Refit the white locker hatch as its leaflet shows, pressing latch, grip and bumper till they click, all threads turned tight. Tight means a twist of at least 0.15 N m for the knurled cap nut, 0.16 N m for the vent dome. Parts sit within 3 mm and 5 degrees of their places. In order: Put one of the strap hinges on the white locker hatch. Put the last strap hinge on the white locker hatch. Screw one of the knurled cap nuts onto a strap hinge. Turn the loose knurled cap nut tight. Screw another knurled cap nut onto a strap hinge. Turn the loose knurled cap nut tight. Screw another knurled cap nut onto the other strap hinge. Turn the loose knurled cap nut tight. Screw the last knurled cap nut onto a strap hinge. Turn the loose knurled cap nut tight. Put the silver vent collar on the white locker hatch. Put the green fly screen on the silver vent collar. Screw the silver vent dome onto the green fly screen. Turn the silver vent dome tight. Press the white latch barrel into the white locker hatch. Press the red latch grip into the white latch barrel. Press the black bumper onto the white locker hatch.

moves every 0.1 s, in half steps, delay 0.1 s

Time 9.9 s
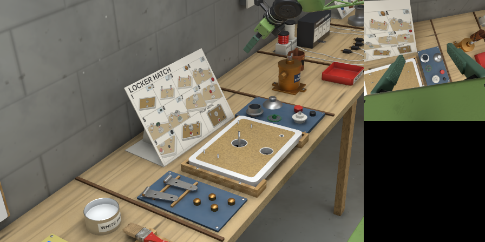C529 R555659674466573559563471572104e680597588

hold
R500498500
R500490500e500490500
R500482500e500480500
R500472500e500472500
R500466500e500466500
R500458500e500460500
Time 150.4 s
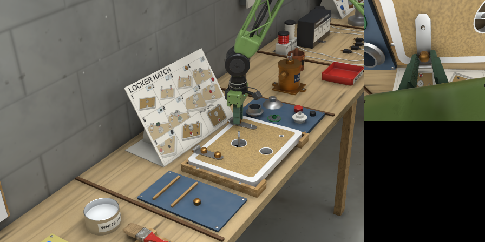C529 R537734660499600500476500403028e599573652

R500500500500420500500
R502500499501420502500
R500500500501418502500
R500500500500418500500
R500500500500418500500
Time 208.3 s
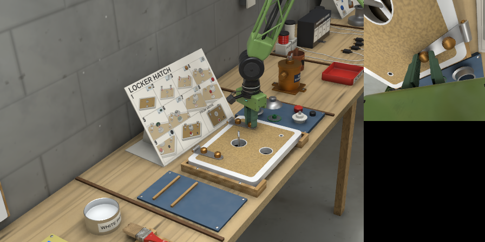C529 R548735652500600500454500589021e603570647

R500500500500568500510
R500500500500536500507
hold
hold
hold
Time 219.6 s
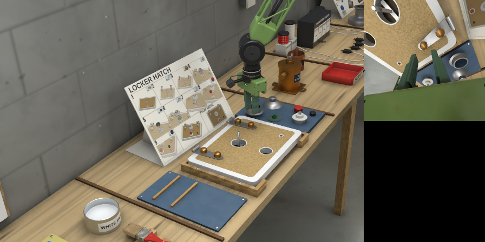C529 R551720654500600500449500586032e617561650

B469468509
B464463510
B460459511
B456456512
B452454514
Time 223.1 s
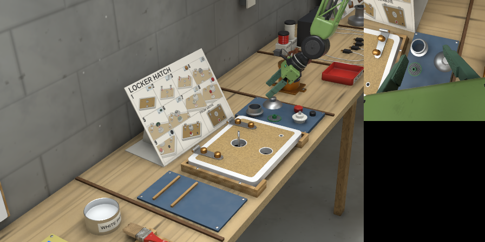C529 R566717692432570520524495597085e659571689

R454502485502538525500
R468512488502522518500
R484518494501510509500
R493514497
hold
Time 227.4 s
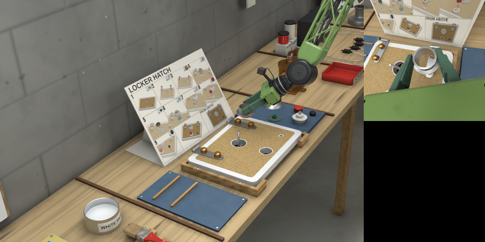C529 R539713649420559512515499599052e653583666

R465478403498478501500
R468494410500482500500
R477528438500488500500
R489556469
R496564491498496501500
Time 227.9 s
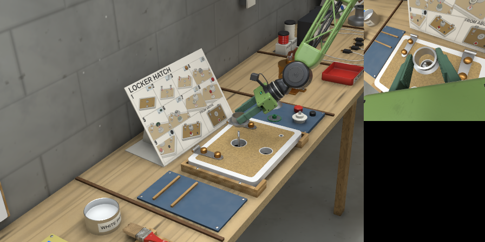C529 R532714627419559500499499600052e650590658

R499554498
R501538502500500500500
R500528500
hold
R501504502
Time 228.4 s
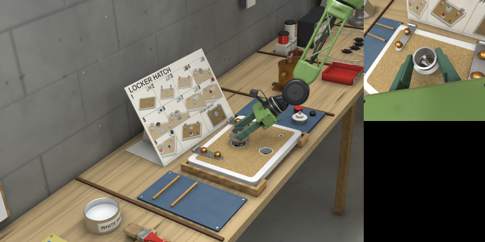C529 R531725626419559499498500600052e645595656

hold
hold
hold
R500502500
R498506501
R498508501
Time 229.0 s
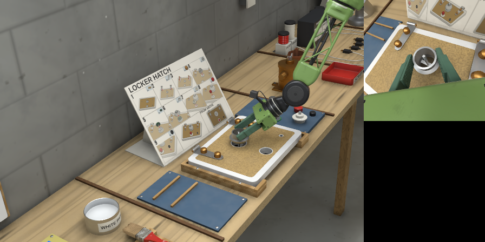C529 R531726626419559499498500600052e645596656

R500508500
R500510500
R500510500500502500500
R500510500
R502510499
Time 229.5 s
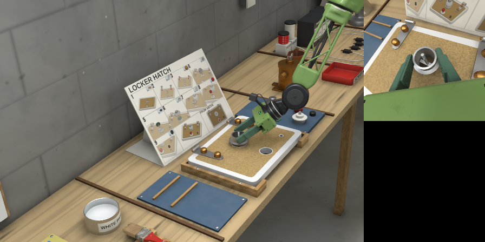C529 R531729626419559499499500600052e643598655

R500510500
R501508502
R501506502
hold
hold
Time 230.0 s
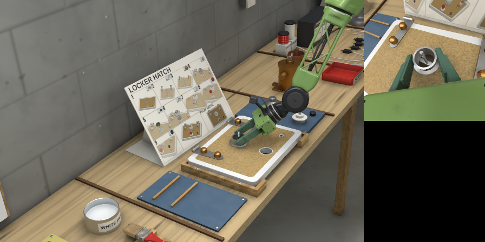C529 R531731626419559499499500600052e643599655

R500500500
hold
R500500500500500500517
hold
hold
hold
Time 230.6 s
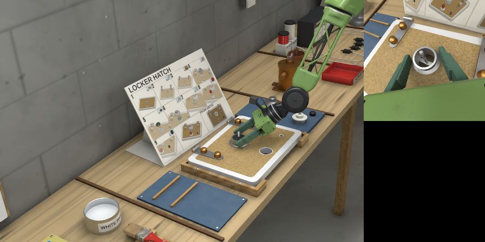C529 R531731627419559499499500600069e643599655

hold
hold
R500476500
R501452502502498499500
R505432504508494494500
R510432510514492488500
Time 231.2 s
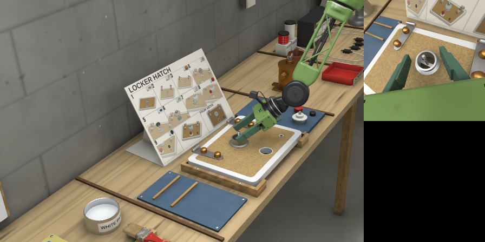C529 R531722627420560499497497600069e647593657

R522446521514490481500
R531466532513488479500
R533486538510484479500
R535498537507484478500
R538506542503484479482
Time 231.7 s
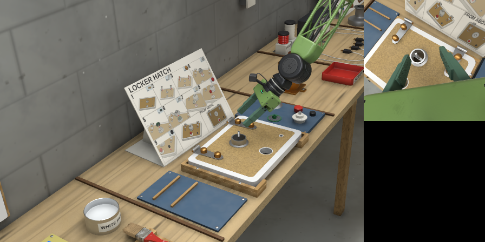C529 R539714635432573498484488598069e654582666

R545512545494482477500
R550512553485484478500
R553514553478488479500
R553516549475488481500
R546512546477486487500
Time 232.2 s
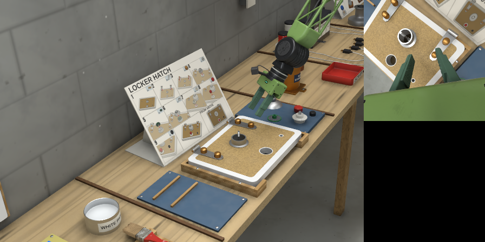C529 R551717648449583479469505595051e655576682

R543510541481486494500
R537510537487484499500
R534508535489482505500
R531504535490482510500
R530504537490484514500
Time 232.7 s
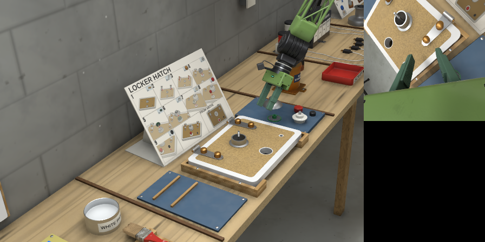C529 R561719659452579460455517588051e655573694

R530504540494488519500
R530504545497492521500
R533504548501494523500
R536506553505496525500
R533508552509498523500
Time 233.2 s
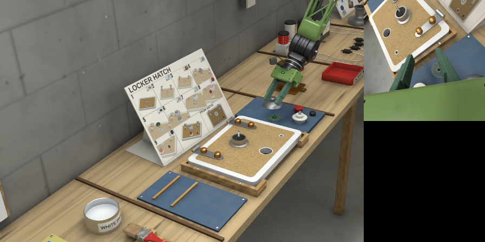C529 R569720672441567455446508584051e655572704

R528512544510500518500
R520518530507502510500
R510522515
R505518504
hold
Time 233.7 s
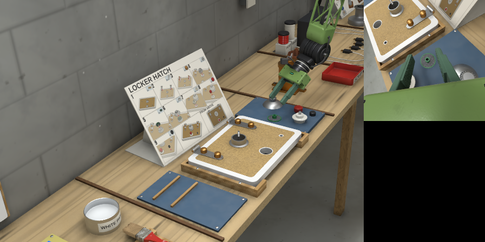C529 R574724679435563459446500584051e652575707

hold
R500500500
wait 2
R497502499500500500478
R489518495
R483534490
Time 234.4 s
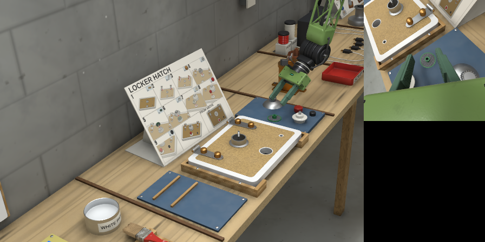C529 R573725679435563459446500584042e651576707

R481546486500498500500
R486546490
R489542495
R494534499
R500524500
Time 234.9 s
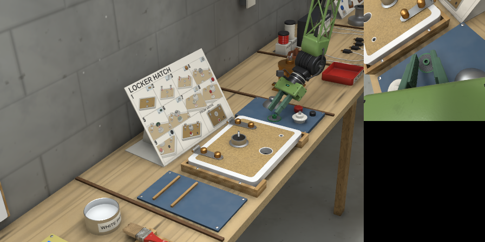C529 R570736676435563458445500584029e641585705

R500518500
hold
hold
hold
R500500500500500500483
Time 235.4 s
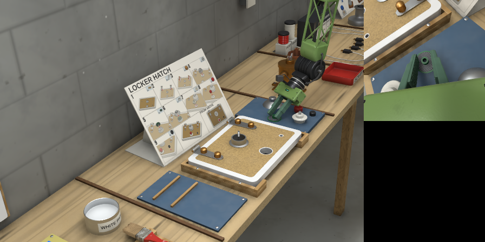C529 R570739676435563458445500584029e640587704

hold
hold
hold
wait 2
R500500500500500500495
hold
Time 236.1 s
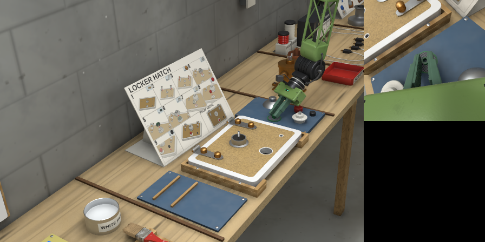C529 R570739676435563458445500584015e640587704

hold
hold
hold
R500480500
R497460495
R483446478
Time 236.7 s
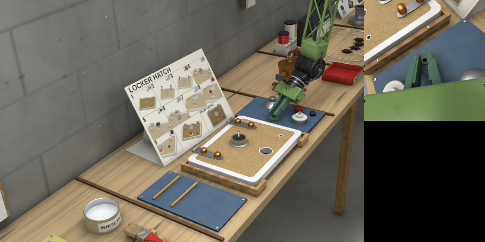C529 R569735676435563458445500584015e643584704

R466446458
R452456436
R442464426
R436474420
R436476420
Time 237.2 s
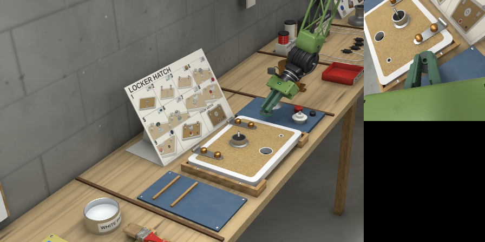C529 R557724659435564458445500584015e648580693

R438478419
R438478419
R439476421
R439478425
R447482432
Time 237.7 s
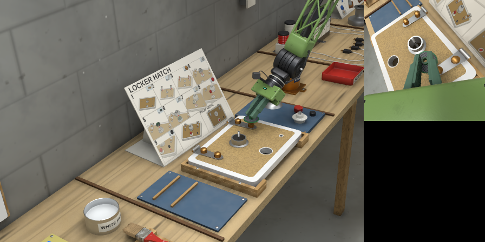C529 R540718637435564458445500584015e647584681

R452486440
R462490451
R469498461
R480510477
R490518490
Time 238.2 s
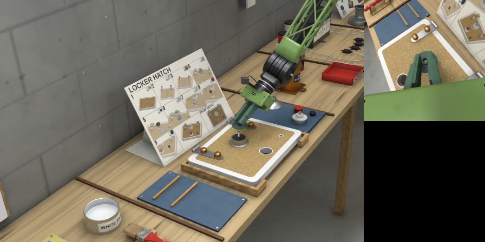C529 R531717624435564458445500584015e644589674

hold
R502502499
hold
hold
hold
hold
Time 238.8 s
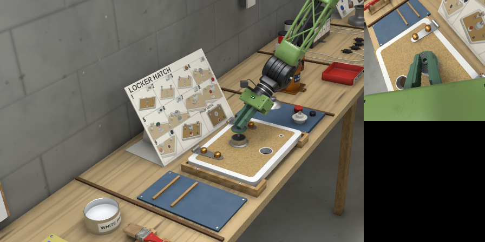C529 R531719624435563458445500584015e643590673

R499504498
R499510498
R499512498
R500512500
R500510500
R500512500
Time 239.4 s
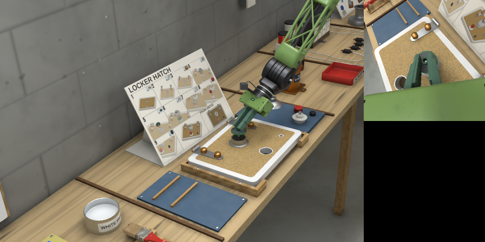C529 R531721624435563458445500584015e642592673

R500510500
R500510500
R500510500
R500512500
R500512500
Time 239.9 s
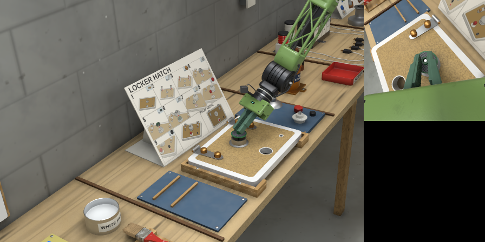C529 R531724624435563458445500584015e640594672

R500510500
R500510500
R500510500
R500508500
hold
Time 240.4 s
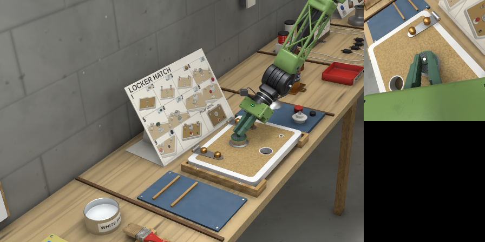C529 R531727624435563458445500584015e639595672

hold
R500500500500500500512
hold
hold
hold
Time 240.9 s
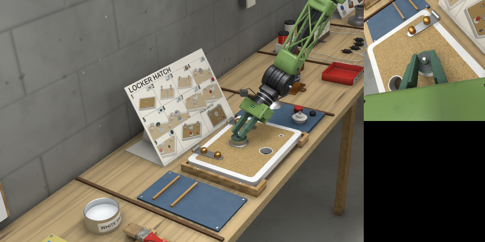C529 R531727624435563458445500584027e639595672

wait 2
R500472500
R501444502503494505500
R505426504518476516500
R506432508535458527500
R515448522542448530500
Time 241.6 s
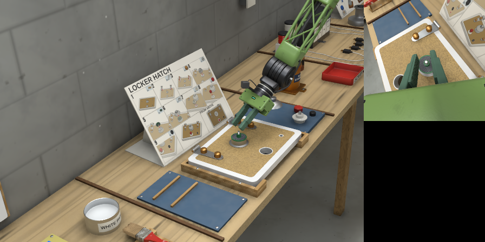C529 R531715624435562456436488576027e645587675

R524464539544446528500
R528484549545446527500
R530496547547446526500
R529506546546446525500
R527508547545444523500
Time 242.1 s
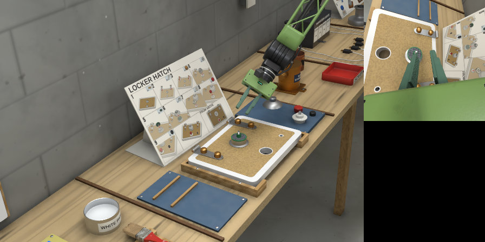C529 R538709635442565451420445523027e649581685

R528508544543442524500
R526508542541442525537
R525510541540442524500
R525510541540442524500
R525510541538442525500
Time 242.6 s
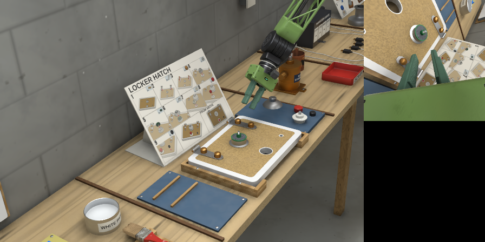C529 R544711647453571449441431458043e649579693

R525508541537442523500
R524508542537440523500
R525510541536438521500
R527510540536438521500
R525508541535438522500
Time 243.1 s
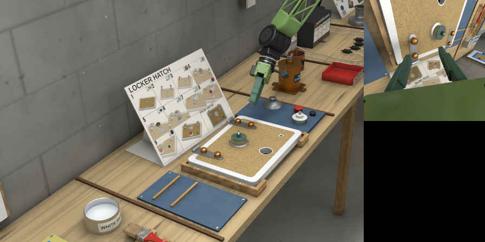C529 R551714658464579451493445417064e650577699

R524508539533436521500
R524510542532436519500
R524510542531436517500
R525508544533436516500
R525508544533434516500
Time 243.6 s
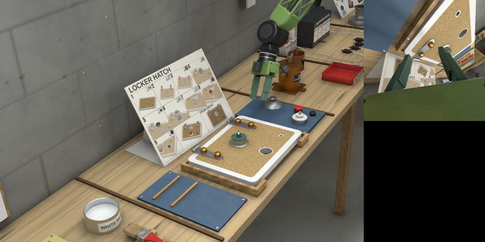C529 R557716670475587458554476419064e651576703

R525508544530432516500
R526510545529432511500
R525510548529434511500
R526508550528432510500
R528508551527432508500
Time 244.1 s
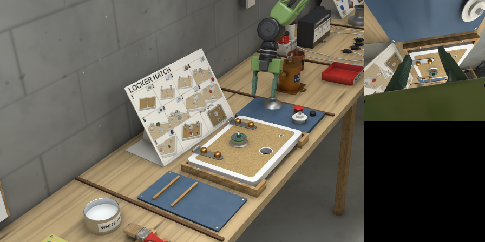C529 R564718682485594471594504465064e653574706

R528508551528430505500
R529508553527430504500
R530508559527430501500
R533510562526432499500
R530512559524438496500
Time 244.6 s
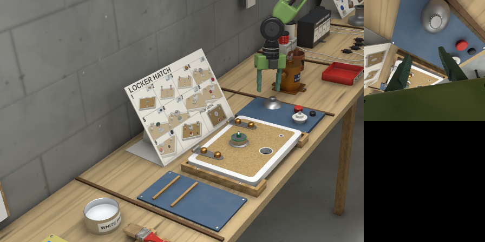C529 R571721698495599488594509532064e654573709

R526516552521448495500
R518520536514466495500
R512522518505482497500
R504516507
hold
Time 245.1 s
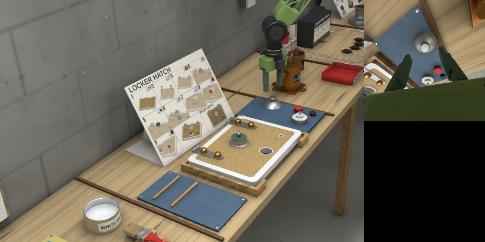C529 R577725708500600500577500563064e652575710

hold
hold
hold
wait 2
R499524498502500499480
R501546497
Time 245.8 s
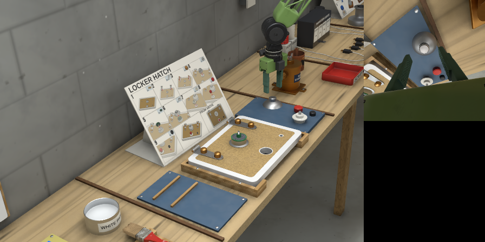C529 R577727708500600500578500563064e651576710

R499554498
R500542500
R500532500
R500524500
R500510500
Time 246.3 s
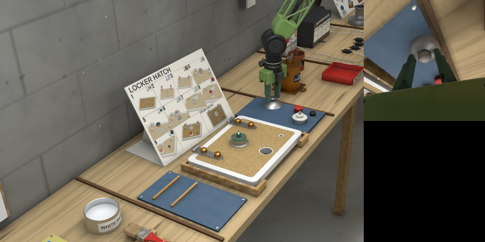C529 R576738707500600500578499563044e645582709

hold
hold
R500500500501500502481
hold
hold
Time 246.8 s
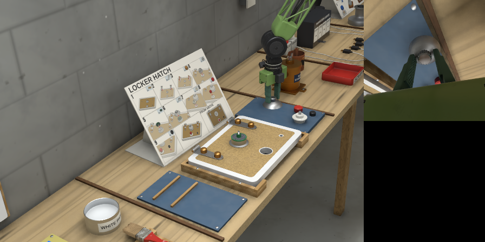C529 R576738707500600501578500563029e645582709

hold
hold
R500498500500500500494
hold
hold
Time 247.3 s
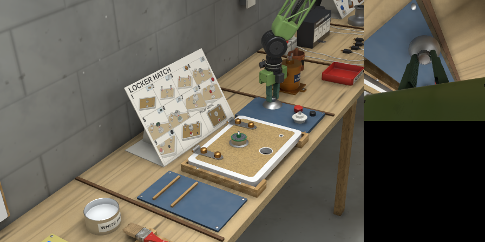C529 R576738707500600501578500563028e645582709

hold
R499480496
R494460487500498500500
R480454463500488500500
R463460435500480500500
R454470415500474500500
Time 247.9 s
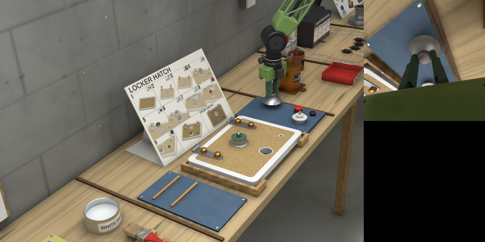C529 R573731702500600501574500567028e648579704

R450474408500468500500
R449482407500464500500
R450482408500464500500
R453480413498464501500
R455482417498464501500
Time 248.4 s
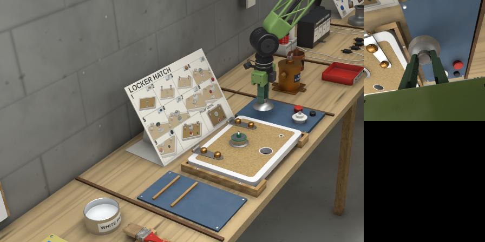C529 R561724677500600501550499587028e645584690

R455484417500462500500
R455482417500462500500
R453482416498464501500
R453482413498464501500
R452482412500464500500
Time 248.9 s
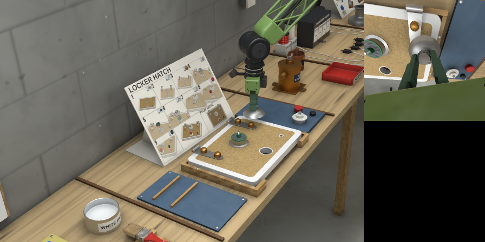C529 R549720654500600501517500599028e641592677

R452482412500466500500
R455484419500472500500
R461486428498476501500
R466492439498482501500
R474500450500488500500
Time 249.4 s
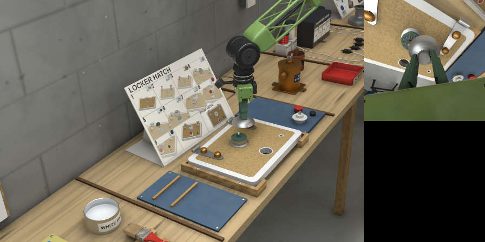C529 R538715632500600500489500599028e636602666

R484510470500494500500
R494516487
R498510497
hold
hold
